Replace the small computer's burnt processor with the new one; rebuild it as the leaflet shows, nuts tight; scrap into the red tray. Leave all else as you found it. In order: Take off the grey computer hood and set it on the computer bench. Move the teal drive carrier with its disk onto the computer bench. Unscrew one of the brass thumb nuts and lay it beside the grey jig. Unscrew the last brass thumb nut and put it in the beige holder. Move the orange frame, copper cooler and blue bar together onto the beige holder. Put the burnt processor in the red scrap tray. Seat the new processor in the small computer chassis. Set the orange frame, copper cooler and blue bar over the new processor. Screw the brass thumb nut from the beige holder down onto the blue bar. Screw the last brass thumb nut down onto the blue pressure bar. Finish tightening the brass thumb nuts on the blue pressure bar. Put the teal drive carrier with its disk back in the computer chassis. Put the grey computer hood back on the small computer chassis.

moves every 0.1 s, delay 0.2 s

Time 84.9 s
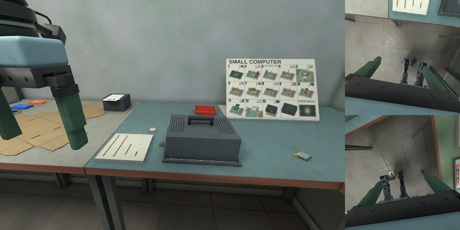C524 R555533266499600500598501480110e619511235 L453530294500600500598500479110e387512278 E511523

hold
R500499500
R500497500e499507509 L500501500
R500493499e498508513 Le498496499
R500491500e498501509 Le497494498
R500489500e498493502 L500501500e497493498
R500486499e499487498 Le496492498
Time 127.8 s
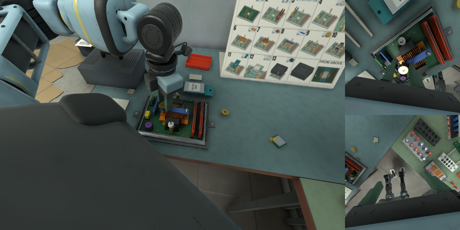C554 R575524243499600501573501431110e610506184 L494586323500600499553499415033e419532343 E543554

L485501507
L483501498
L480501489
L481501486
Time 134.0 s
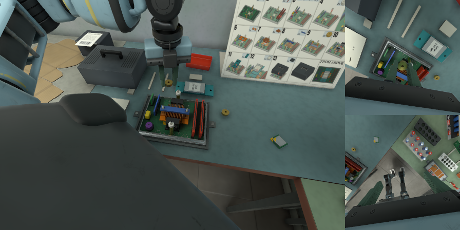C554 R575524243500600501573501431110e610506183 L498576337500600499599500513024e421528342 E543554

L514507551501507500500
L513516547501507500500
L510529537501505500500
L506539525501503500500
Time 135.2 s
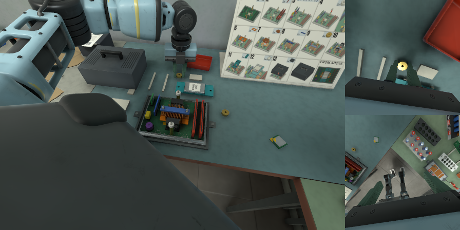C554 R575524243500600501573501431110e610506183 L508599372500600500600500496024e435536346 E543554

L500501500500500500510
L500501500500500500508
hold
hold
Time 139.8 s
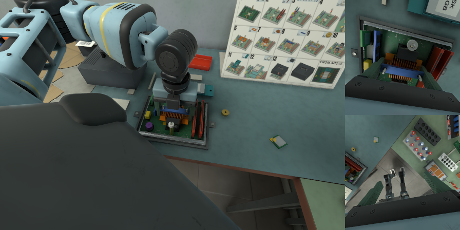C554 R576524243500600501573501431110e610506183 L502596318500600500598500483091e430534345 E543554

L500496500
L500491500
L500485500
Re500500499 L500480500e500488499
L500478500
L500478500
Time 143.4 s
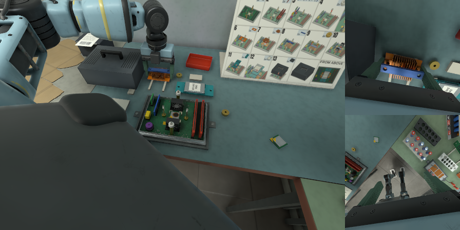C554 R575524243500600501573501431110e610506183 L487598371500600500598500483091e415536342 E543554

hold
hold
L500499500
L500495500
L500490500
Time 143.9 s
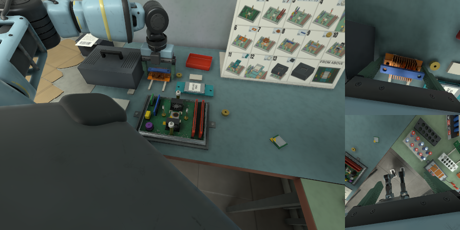C554 R575524243500600501573501431110e610506183 L487598371500600500598500483100e416537342 E543554

L500481500
L500473499
L503465493
L505462485500500500494
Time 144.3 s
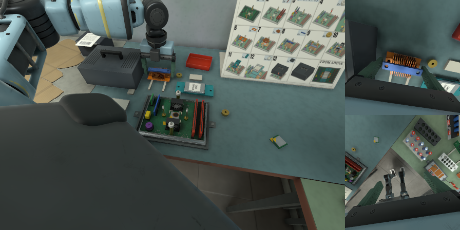C554 R575524243500600501573501431110e610506183 L487594371500600500598500483100e415535341 E543554

L509471472
L513485461500500501494e503492500
L515494455e505493501
L515498454500500500494e508496502
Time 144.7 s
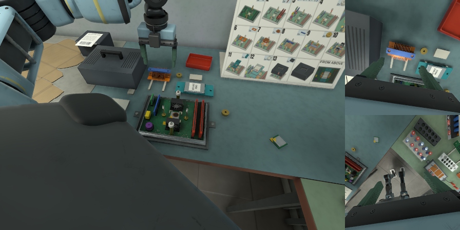C554 R575524243500600501573501431110e610506183 L489579364500600500598500482094e415532341 E543554

L515500453e509497503
Re501501501 L515501453499500500494e513494502
L515500455
L514501457499500500494
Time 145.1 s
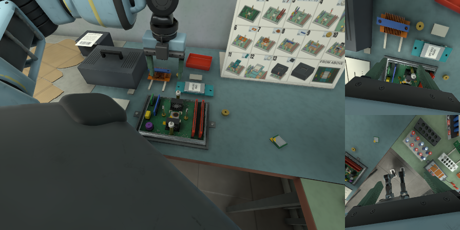C554 R576524243500600501573501431110e610506183 L496578344500600501598500483082e419530342 E543554

L512504464
L508509473500500500494
L504510485
L502509495500500500494
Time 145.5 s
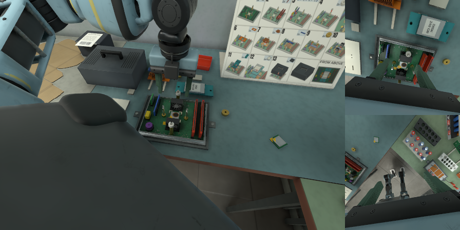C554 R576524243500600501573501431110e610506184 L501578327500600500598500482070e426528344 E543554

L501506499
L500502500499501499494
hold
L500499500500500500494
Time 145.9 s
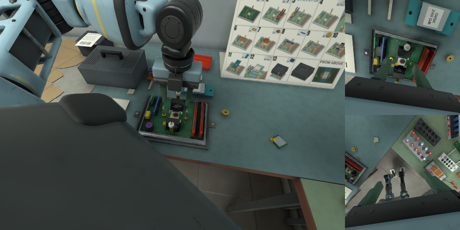C554 R575524243500600501573501431110e610506184 L503583321499600501598501483058e429529344 E543554

hold
L500500500500500500494
hold
L500500500500500500494
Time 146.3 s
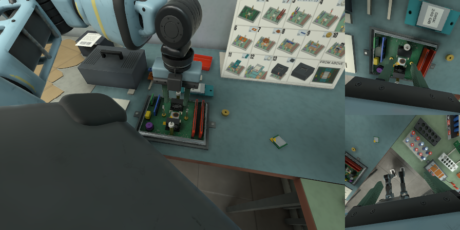C554 R575524243500600501573501431110e610506184 L503582321500600500598500482046e429529344 E543554

hold
L500501500
L500505501
L500510501
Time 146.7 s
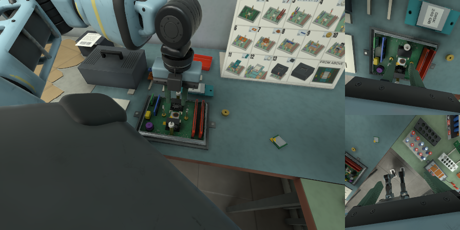C554 R576524243500600501573501431110e610506184 L503582321500600500598500482034e429529344 E543554

L500516500
L500521500e502505500
L500522500
L500518500
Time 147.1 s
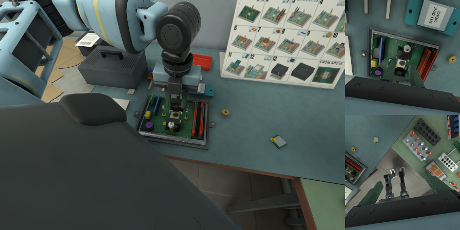C554 R576524243500600501573501431110e610506184 L503585321500600500598500482034e429531344 E543554

L500513500
L500508500
L500503500
hold
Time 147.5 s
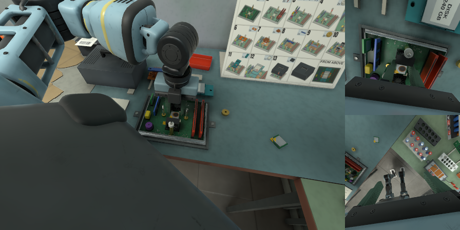C554 R575524243500600501573501431110e610506184 L503594321500600500598500482034e429533345 E543554

hold
L500501500500500500496
hold
L499501500500500500496
hold
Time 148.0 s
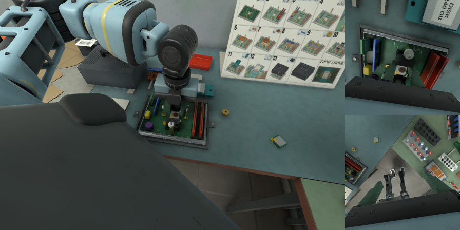C554 R575524243500600501573501431110e610506184 L503595321500600500598500482029e429533345 E543554

L500501500500500501496
hold
L500499500
L500494500
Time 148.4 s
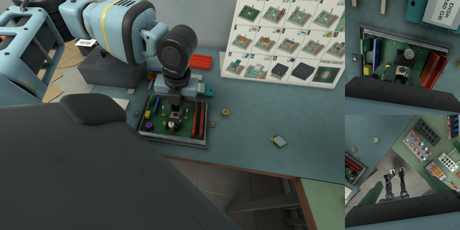C554 R575524243500600501573501431110e610506184 L503595321500600500598500482027e429533345 E543554

L500486500
L500475500
L501465503500502500500
L505460511500506500500
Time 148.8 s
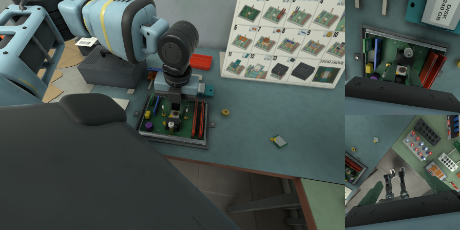C554 R575524243500600501573501431110e610506184 L503592321500600500598500482027e429532345 E543554

L509464522500513500500e504484498
L515479536501521500500
L519493546501527500500
L520500549501530500500
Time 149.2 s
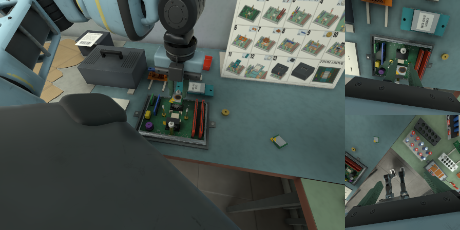C554 R575524243500600501573501431110e610506184 L505576326500600500596500472027e429526344 E543554

L520501550501530499500
L520501550502530499500e520501502
L520501550502530500500e523500501
L521501550502530500500e526500500
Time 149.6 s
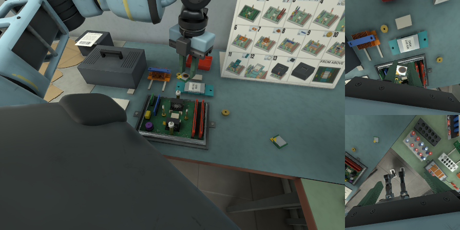C554 R575524243500600501573501431110e610506184 L513574347501600501576500435027e436527345 E543554

L521502550502530500500e529501499
L521500550503530500500
L520503548503528500500
L518507544502526500500
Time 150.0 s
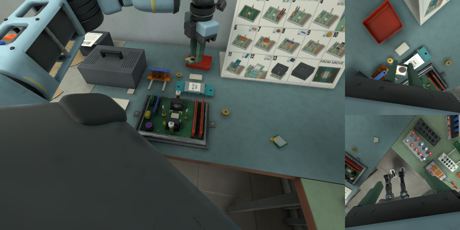C554 R575524243500600501573501431110e610506184 L521574366502600502545501411027e447527345 E543554

L516512540502523500500
L512520529503517500500
L508528518502511500500
L504525509501506500500
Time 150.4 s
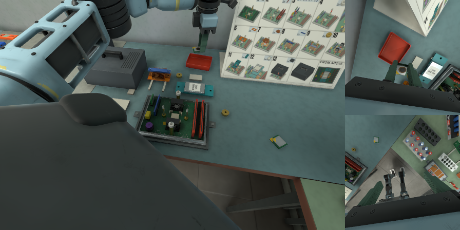C554 R576524243500600501573501431110e610506184 L530577387503600503501503400027e465530342 E543554

L501517503
L501508501
L500502500
hold
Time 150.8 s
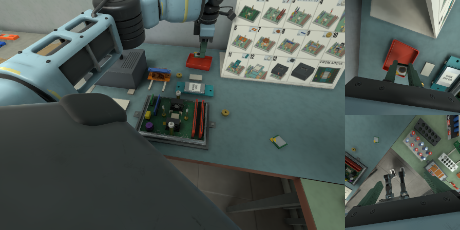C554 R575524243500600501573501431110e610506184 L532587392503600504491505401027e470535341 E543554

hold
L502504502
L504509504
L503518503
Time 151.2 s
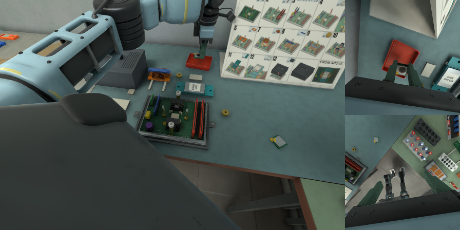C554 R576524243500600501573501431110e610506184 L532588392503600505491505401027e470536341 E543554

L501523501
L499520500501500500500
L500513500
L500506500
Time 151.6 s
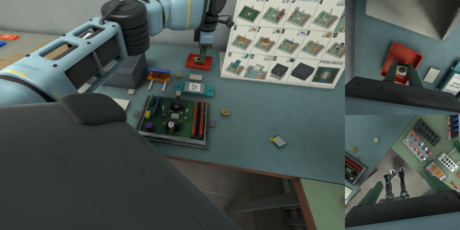C554 R576524243500600501573501431110e610506184 L533595393503600504491505401027e473539340 E543554

hold
hold
L500501500
L500502500
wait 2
L500502500500500500510
L500502500500500500506
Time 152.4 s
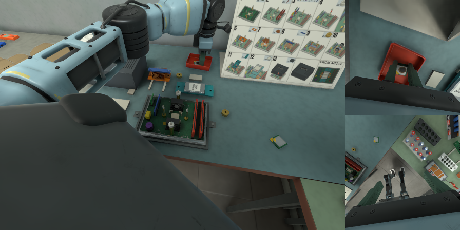C554 R576524243500600501573501431110e610506184 L533598394503600505491506401027e473541340 E543554

hold
L500502500
L500499500
L500494500e501493501
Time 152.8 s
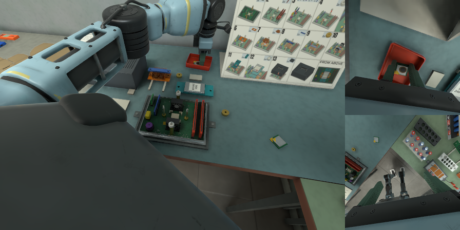C554 R576524243500600501573501431110e610506184 L533598394503600505491505401033e473541340 E543554

L500484498
L500473494
L499474485499499500500
L498484472499498500500
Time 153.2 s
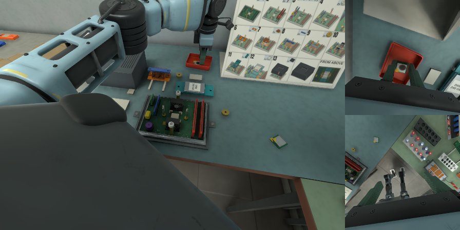C554 R575524243499600501573501431110e610506184 L533595393503600505491505401033e472538340 E543554

L498493462499497500500
L498497455499497500500
L500499449499497501500e479495504
L504500446499495501500e489495502
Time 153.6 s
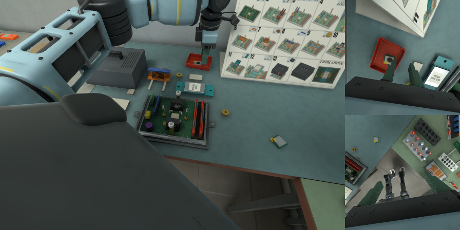C554 R575524243499600501573501431110e610506184 L533587380503600505494505400033e462534343 E543554

L510500447499494500500e498496500
L518500449498494500500e511498498
L524501452498493500500e520499496
L530501454499492500500e529498493
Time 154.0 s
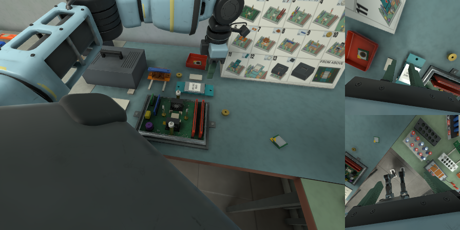C554 R575524243500600501573501431110e610506184 L534586359502600504500504400033e456532344 E543554

L534499458499492500500e533496490
L535500459499492500500
L536501460499491500500
L537500460499491500500
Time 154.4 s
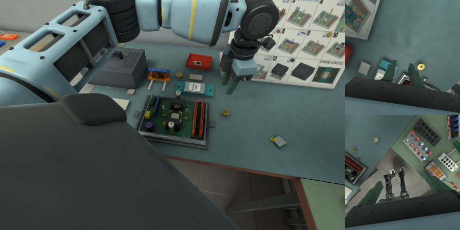C554 R575524243500600501573501431110e610506184 L546586339502600503511503401033e468531342 E543554

L536500460499491500500e539497479
L535500460499492500500
L536500460499492500500
L536500460499491500500
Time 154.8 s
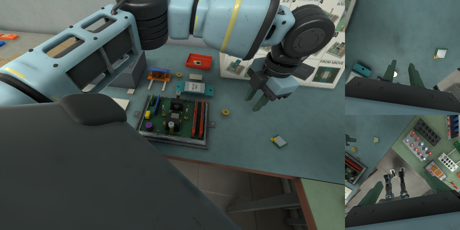C554 R575524243500600501573501431110e610506184 L564586319501600501526501404033e485531334 E543554

L535501462500492500500
L529507468500493500500e530502470
L521515477500495500500
L511516488
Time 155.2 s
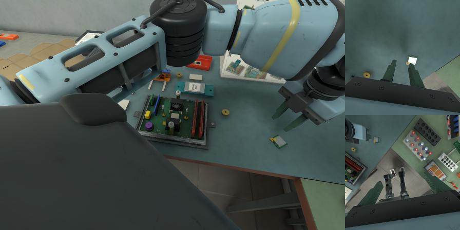C554 R575524243500600501573501431110e610506184 L579587302500600500538500408033e502532321 E543554

L504514495500499499500
L501508500
L500502500500500500500
hold
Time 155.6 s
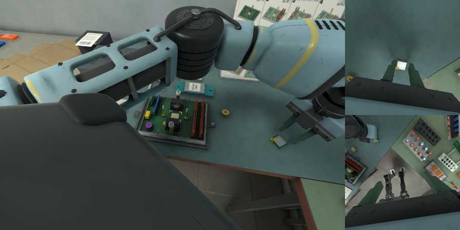C554 R575524243500600501573501431110e610506184 L583593297500600500542500409033e508535314 E543554

hold
L500503500
L500506501
L500510500
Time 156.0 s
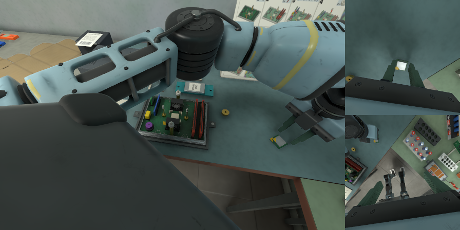C554 R575524243500600501573501431110e610506184 L583594297500600500542500409033e508535314 E543554

L500512500
L500510500
L500506500
L500503500
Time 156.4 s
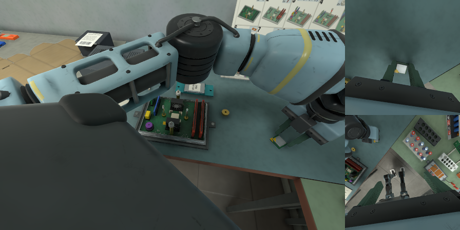C554 R575524243500600501573501431110e610506184 L583597297500600500542500409033e508537314 E543554

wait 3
L500500500500500500496
hold
L500500500500500500496
L500500500500500500496
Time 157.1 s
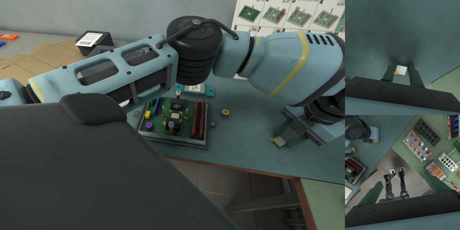C554 R575524243500600501573501431110e610506184 L583599297500600500542500409032e508538314 E543554

hold
L500500500500500500496
L500499500
L500495500
L500489500
L500480500
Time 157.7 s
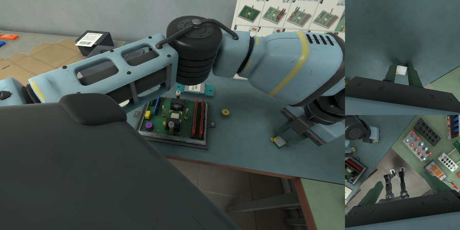C554 R575524243500600501573501431110e610506184 L583599297500600500542500409027e508538314 E543554

L499471501500499500500
L493463502500497500500e494477505
L485459504500495500500e488473511
L472466508500491500500
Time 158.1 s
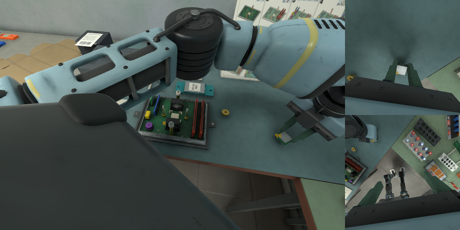C554 R575524243500600501573501431110e610506184 L583592297500600500542500409027e508534314 E543554

L462477511500487500500
L455488514499485501500
L452496514499484501500
L451500514500483500500e457495528
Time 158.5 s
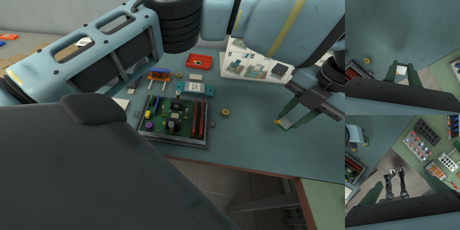C554 R575524243499600501573501431110e610506184 L572576300501600501554500416027e498525323 E543554

L451500514500483500500e457495524
L451501514499483501500e454498522
L451501514499484501500e453499519
L451501514500484501500
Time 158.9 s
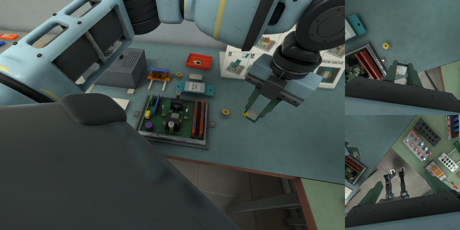C554 R575524243499600501573501431110e610506184 L554575306501600501571500429027e479523336 E543554

L452500514500483501500
L452500514500483501500
L451500514500484500500
L452500514500484500500e448503503
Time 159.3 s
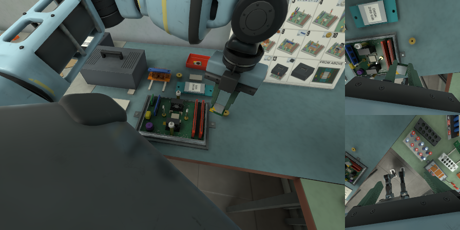C554 R576524243499600501573501431110e610506184 L530575313500600500588500452027e459523343 E543554

L455502513500484500500e451502499
L465510510500488501500
L476517506499492501500
L488516503
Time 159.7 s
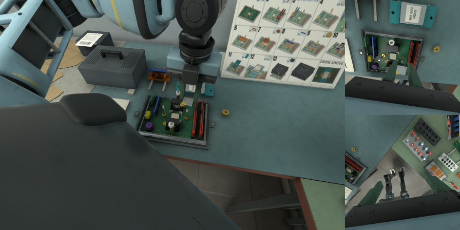C554 R575524243499600501573501431110e610506184 L509575319501600501597499475027e436524344 E543554

L496512501500499500500
L500506500
L500502500
hold
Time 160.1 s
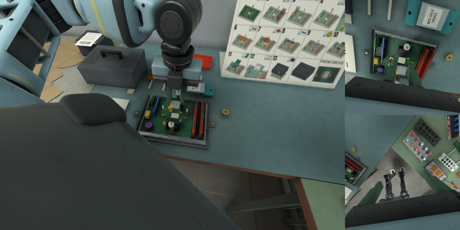C554 R575523243500600501573501431110e610506184 L503581321500600500598500482027e429528344 E543554

hold
L501505500500499500500
L501511500
L500518500
L499523500
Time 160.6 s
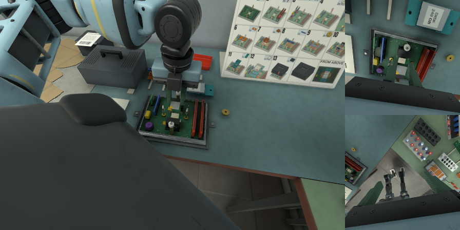C554 R575524243500600501573501431110e610506184 L503583321500600500598500482027e429529344 E543554

L500521500
L500513500
L500506500
hold
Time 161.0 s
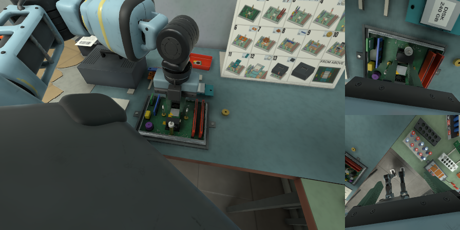C554 R575524243500600501573501431110e610506184 L502591321500600500599500483027e429533345 E543554

hold
hold
L500501499
L500503499
L500505500
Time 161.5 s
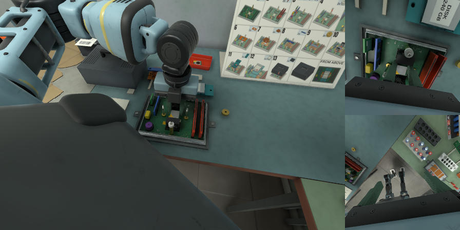C554 R575524243500600501573501431110e610506184 L503593321500600500599500483027e429533345 E543554

L500505500
L500503500
hold
hold
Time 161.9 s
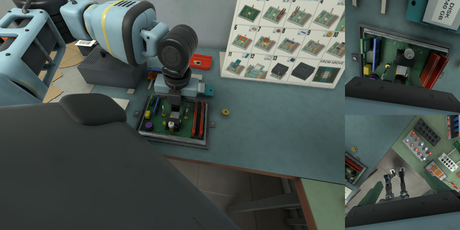C554 R575524243500600501573501431110e610506184 L503595321500600500599500483027e429534345 E543554

L500501500500500500510
L500501500500500500507
hold
hold
hold
